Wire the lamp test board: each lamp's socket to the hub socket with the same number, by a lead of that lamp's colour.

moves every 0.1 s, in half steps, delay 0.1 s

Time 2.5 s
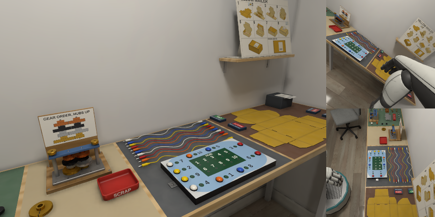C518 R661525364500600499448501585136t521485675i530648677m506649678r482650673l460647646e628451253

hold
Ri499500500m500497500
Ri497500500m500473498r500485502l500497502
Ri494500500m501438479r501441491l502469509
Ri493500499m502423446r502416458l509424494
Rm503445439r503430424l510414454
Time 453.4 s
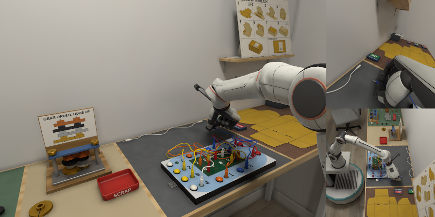C518 R558598467477593529578499563000t525554655i527577657m509564591r485560581l469559573e566520324

R492446433475482478500t500504498i500496498m500500501
R489444429478482477500m500500499r500501499l501500499
R489446429479484476500t501505498i501495497m500500497r500501498l500501499
R489452429477484475500i501494497l500501498
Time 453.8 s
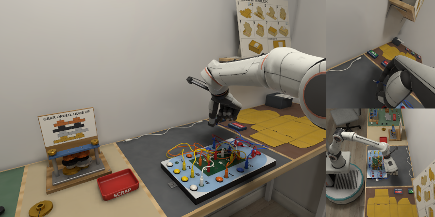C518 R556587452491599511569498573000t524553654i526577657m510563592r486560582l469558574e566517317

R489456429477484475500t501506498r500501498
R490458427479484476500m500501499
R492464428480484474500
R490472427481484472500
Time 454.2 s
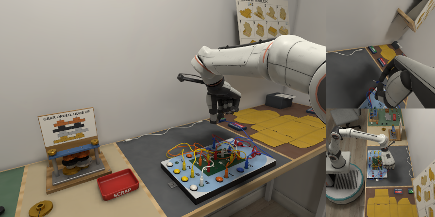C518 R555578436509600496559498581000t525554655i526577657m510564590r486561580l469559572e564515311

R489478429481484472500
R491486430482484473500
R490490427483484471500
R490496427483484471500
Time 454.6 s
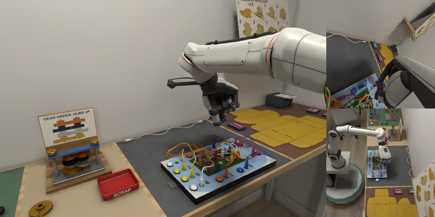C518 R554573420530594487548497588000t525554655i526577657m510564589r486561580l469559572e564513304

R489500429484486469500
R490502427486486470500
R489504429486484470500
R490512432489484469500
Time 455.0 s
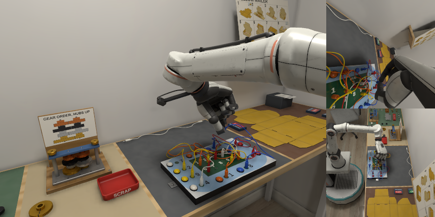C518 R552573404552584483537497593000t525554655i526577657m510564589r486561580l469559572e565511296

R492522442489486469500
R495538461490488472500
R498552478493488474500
R498556490495490479500
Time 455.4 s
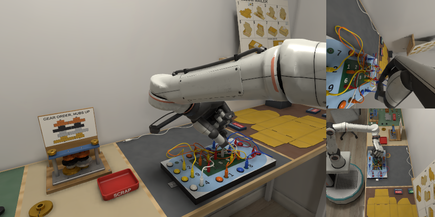C518 R551578394571569484525496597000t525554655i526577657m510564589r486561580l469559572e565511292

R500550496495492484500
R501536498497496489500
R500522500499498493500t500504498i501496498
R500510500499498497500t500502498i501497498m500499501r500500501l501500501
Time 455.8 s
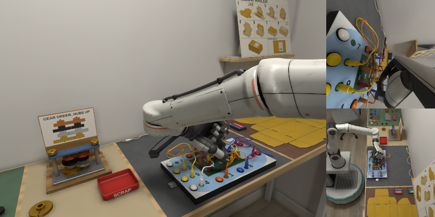C518 R551587393579560486520496598000t525554655i526577657m510564589r486561580l469559572e562511295

Rt500503499m500499503r500499502l501499502
Rm500499504r500499503l501499503
hold
Rm500499502r500499502l501499502
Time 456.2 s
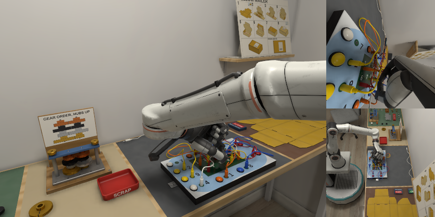C518 R551588393580559487519497598000t524554655i527578657m510563593r486560583l469558575e561511296

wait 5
R502500501
hold
hold
hold
R503502499498500495500
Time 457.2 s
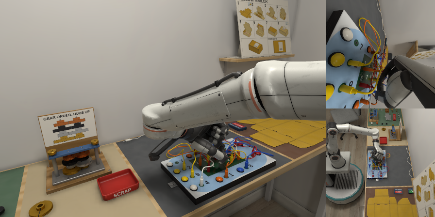C518 R551588394579559486519497598000t524554655i527578657m510562594r486559584l470557576e561512296

R504506497498500490500
R503510499497500487500
R503512499497502487500
R503510499497502492500i500496498
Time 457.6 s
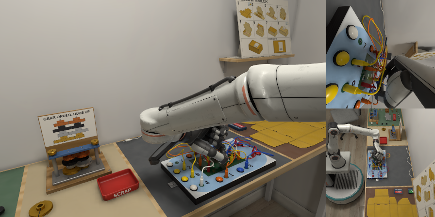C518 R552589393583554486519497598000t524554655i527578657m510562594r486559584l470557576e559512298

R501510498t500504498i500495498m500501499r499501499l500501499
R501508498t501505498m500501498r499501497l500501498
R501508498i501494497m500501497
R498504499t501506497m500501497r500501497l500501498
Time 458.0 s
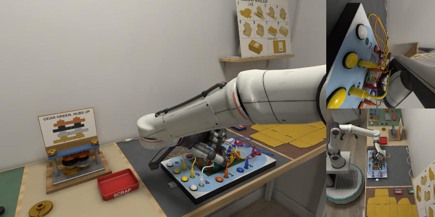C518 R552591393585551484520497598000t524554655i526578657m510563593r486560583l469558575e557513300

R496502500501498503500i501493497l500501498
R496500500502498505500m500500498r500501498
R496500500
R498500499499500502500
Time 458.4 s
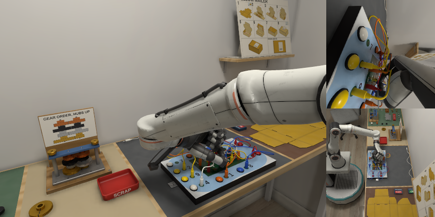C518 R551592394584553485519497598000t524554655i526578657m510564590r486561580l469559573e557513300

hold
hold
hold
hold
R500500496511500501500t502510495i502489494m499500501l501500501
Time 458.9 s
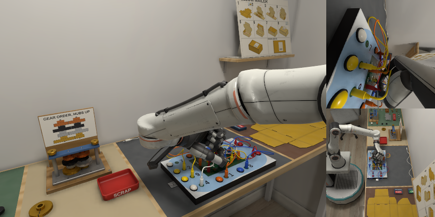C518 R551592394583554485519497598000t524554655i526578658m510564589r486561580l469559572e557513300

R501502494518500500500t502516492i503484491
R500506496513498500500t503516492l501500500
R501510498i504484490
R501512498t503516492m500501499
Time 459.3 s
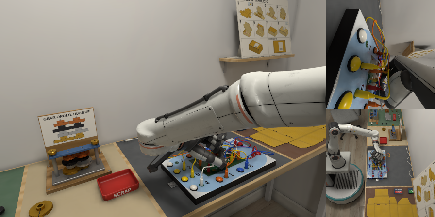C518 R551593393583555491519488597000t524554655i526578658m509563590r486561580l469559573e558512298

R501510498
R501508498
hold
hold
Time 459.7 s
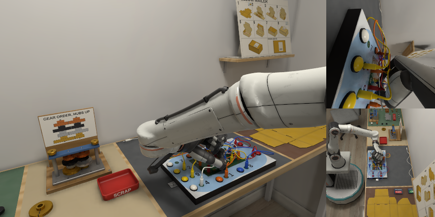C518 R551593393583555491519488597000t523555655i526578658m509564589r486561580l469559572e558512299

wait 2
R501502498
R501498498t503512494i503488492m500499503r500499502l501499502
Rt502502497i501498496m500499506r500498506l502497504
R501496498t501495500i499505499m500496511r500497512l501498506
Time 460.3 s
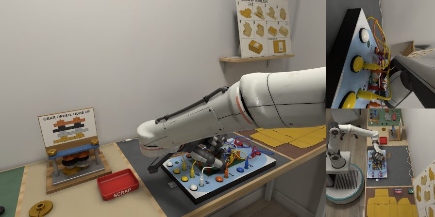C518 R551593393583556490519488597000t524555655i527578658m509564591r486560581l469559573e558512298

R503494499t500494500i498507499m500500510l501498510
R507490499500500500500t500494501i499507500m500500504
R512488499i499504500m500500503r500500503l500499505
R512490499501498503500t500499500i500501500m500499505
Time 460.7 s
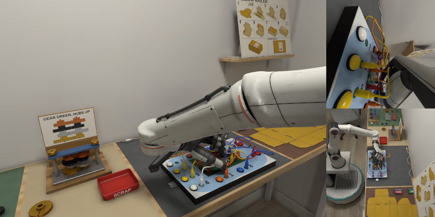C518 R552592393583555490520488597004t524549654i525586656m509562600r486558592l470556584e558512298

R507494499i500499500
hold
Rm500501501
Rt500505500i500495500
hold
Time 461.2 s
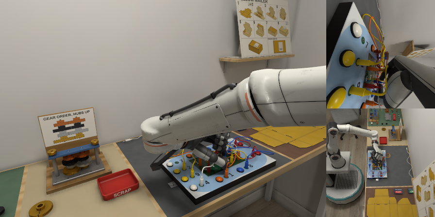C518 R553591393582556491519488598004t524548654i525585656m509561605r486558593l469555584e560512296

Ri500495500
Rt500503500i501495500
Rt500503500i501495500
Rt500498500i501495500
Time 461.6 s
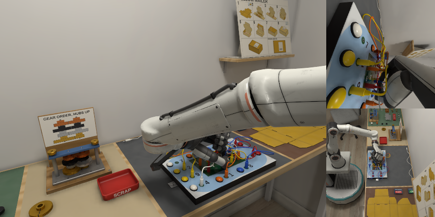C518 R553591393582556491519488598000t524553655i526580657m509562605r486558593l469555584e560512296

Rt500502499i500497499
Rt501507497i501493496m500500496r500500497l501501497
Rt502513495i502489494m500499495r500500496l501501496
Rt502512494i502489493r500500496
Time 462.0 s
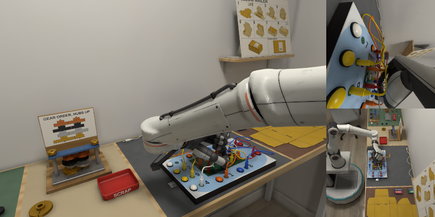C518 R553591393582556491519488598000t524554654i526577657m509562603r486558592l470556583e560512296

R501502498i502489494m500500495r500500496l501501496
R503506499t502511495m500500495r500500496
R503510499r500501496l501501497
R504514497m500500496r500501496l500501497
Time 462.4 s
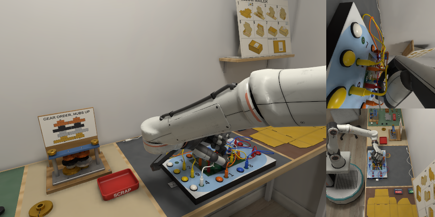C518 R553591393582556491519488598000t523555654i526576656m509561597r486558587l470557578e560512296

R505516496m500500496r500501496l500501497
R505514496
R504514497m500501496r499501496l500501497
hold
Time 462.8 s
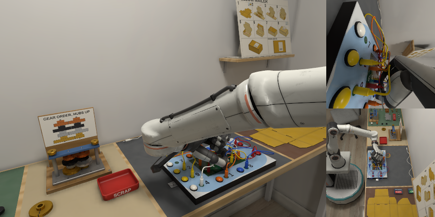C518 R553593393582557492519488597000t523556653i526577656m509561593r486558583l470558575e560512297

hold
Rm500502498r500502499l500500499
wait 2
R506508497t503509496i502490495
R506504497t503508497i502491496
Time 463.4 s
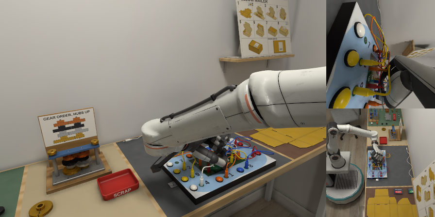C518 R553593393582557492519488597000t522556653i526577656m509564589r486561580l469559572e560512297

R505502496t503504498i501495497m500500503r500499502l501499502
R504500497t502497500i500503499m499498511r500499505l501499505
Rt501493501i499508500m499500511r500499509l502496508
R503500499t501492502i499508501m500499512r500498507l501497509
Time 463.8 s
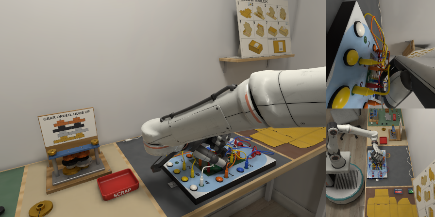C518 R553593393582557491519488597000t524554653i526579655m509563596r486559583l469558576e560512296

R496496500t500493501i499506501r500499503
R486490502t500496501i499502500m500499505r500500503l500500504
R478472502t500497501r500500503
R476452503501502503500t500497500i500501500
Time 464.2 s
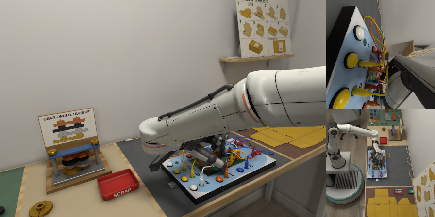C518 R551591393582556491519488598006t525547655i525587656m509562605r486558590l470555584e559512297

R482436504502506510500t500498500r500499502
R491428504502508519500t500499500i500501500r500499502
R492432507504512527500
R481444515505514530500
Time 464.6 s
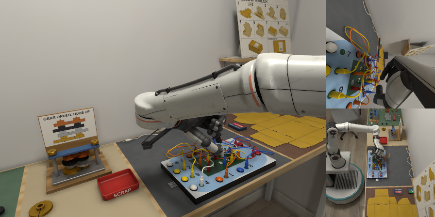C518 R547578394575565488524489596009t525545655i525588656m509562605r486557593l470555584e561511295

R458462528507514531500
R442476538508514529500
R433484542509514530500
R432488544509514530500
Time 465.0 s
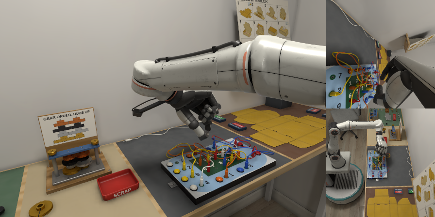C518 R536571401557581485537491592008t525545655i525588656m509562605r486557593l470555584e559512299

R432488544512514529500
R432492544514514530500
R433496542514514530500
R432500544514514530500
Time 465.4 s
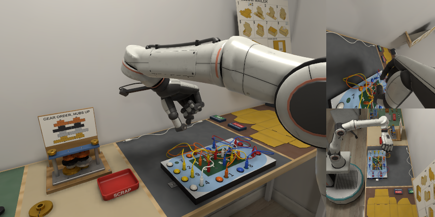C518 R519570411537592487549493587008t525545655i525588656m509562605r486557593l470555584e551516308

R432504544517514529500
R432510544517514529500
R433516542518516527500
R431522541519516528500
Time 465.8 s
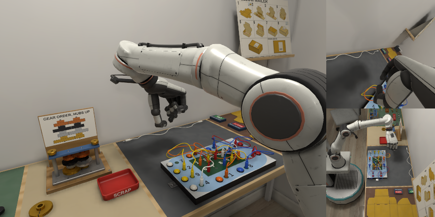C518 R503572421516599494560495580008t525545655i525588656m509562605r486557593l470555584e544522316

R429528542521514529500
R431532543522514527500
R431540543521516524500
R429542542523516525500
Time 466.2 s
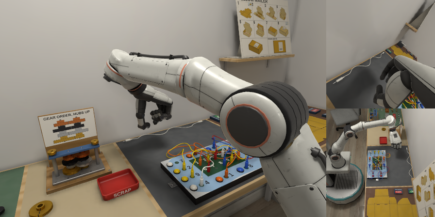C518 R486579432497600509570496571008t525545655i525588656m509562605r486557593l470555584e538527322

R429544542523516525500
R430542540526516525500
R436546537526516525500
R449546530525516522500
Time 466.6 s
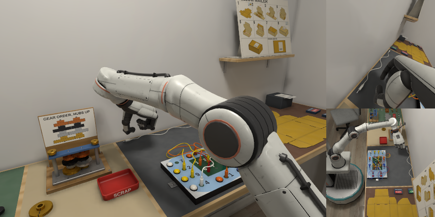C518 R469588442482595527579498561008t525545655i525588656m509562605r486557593l470555584e530534327

R470544518526516520500
R487542507524516519500
R499530497519512515500
R502520496513506509500
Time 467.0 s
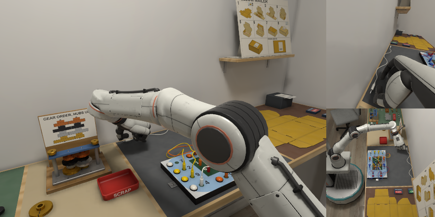C518 R463597447474585545586500551008t525545655i525588656m509562605r486557593l470555584e527536327

R502508496
hold
hold
hold
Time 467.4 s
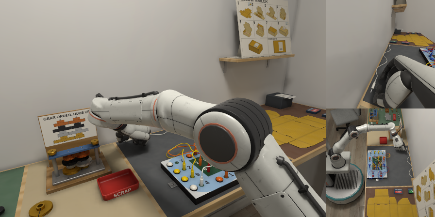C518 R463599447473583549587500550008t525545655i525588656m509562605r486557593l470555584e528535325

hold
hold
hold
R504498500
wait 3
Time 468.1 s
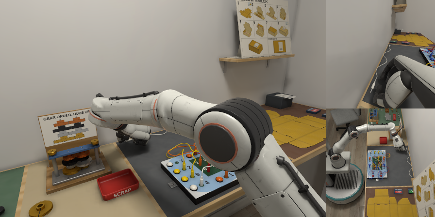C518 R463599447473583549587500550008t525545655i525588656m509562605r486557593l470555584e528535325

R502498510500502500500
R500500522
R499504538499502502500
R499506545
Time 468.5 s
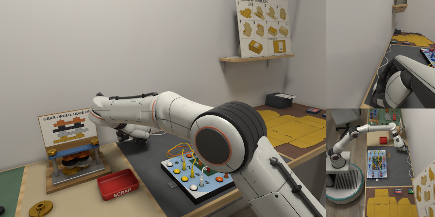C518 R463600450473583549587500549008t525545655i525588656m509562605r486557593l470555584e527537327

R501512541502502501500
R500516530502502501500
R502518510
R507516495
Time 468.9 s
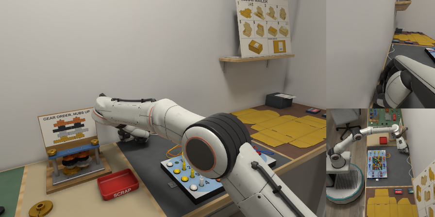C518 R462603458473583549588500547008t525545655i525588656m509562605r486557593l470555584e524544333

R512510481
R516506474
R517506471t497500500
R518506469t496500500
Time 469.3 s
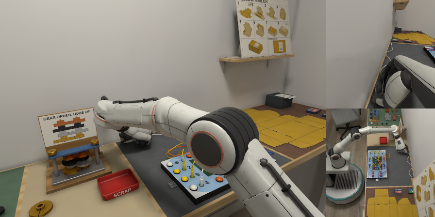C518 R465604455473582550588501547008t527545654i525588656m509562605r486557593l470555584e526541331

R518506469
R517504471t496499500
R518506469t496499501
R517506471t495499501
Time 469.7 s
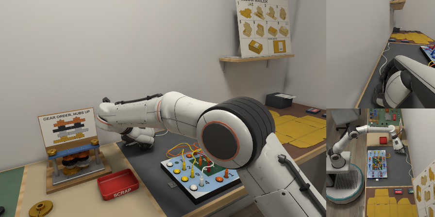C518 R468604449473582550588501547007t526546654i525588656m509562605r486557593l470555584e529534326

R512500481
R505494494
R503490499498496499500i499501501
R503484499500488500500t501500500
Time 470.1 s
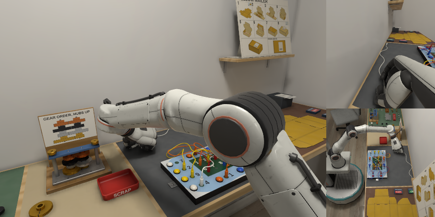C518 R469604446473583549588500548008t522545655i525588656m509562605r486557593l470555584e531532323

R504472497500478500500t503500500
R504462497500472500500
R506458497502468501500
R509456496502464501500
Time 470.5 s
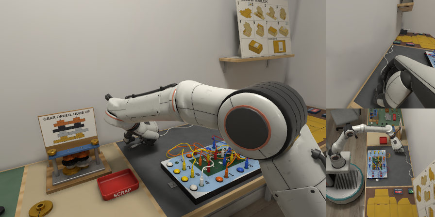C518 R469598445465583544578500562009t524545655i525588657m509562605r486557593l470555584e537527320

R510456494500464500500
R510456494500464500500
R510464494499464502500
R511466497499464502500
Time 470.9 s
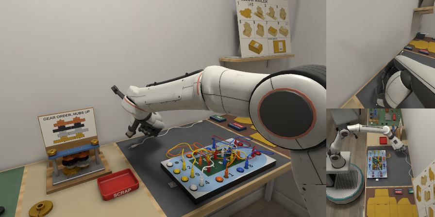C518 R470590443455583533558500581008t524545655i525588657m509562605r486557593l470555584e546520315

R509474496500464500500
R509480496502464501500
R509490496502464501500
R509496496500464500500
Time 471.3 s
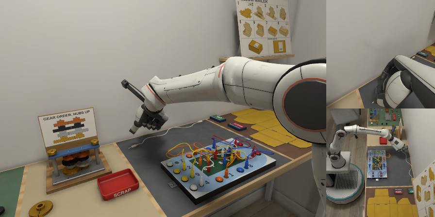C518 R471585442448583519534500594008t524545655i525588657m509562605r486557593l470555584e553517312

R509502496499466502500
R509506496499468502500
R508512497500468500500
R505516498500466500500
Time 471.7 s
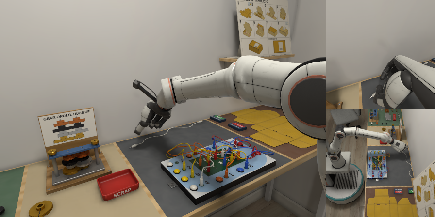C518 R472586440445583505509500600008t524545655i525588657m509562605r486557593l470555584e556517313

R505526498499466502500
R504536497501468503500
R501540498501474503500
R500528500499484502500
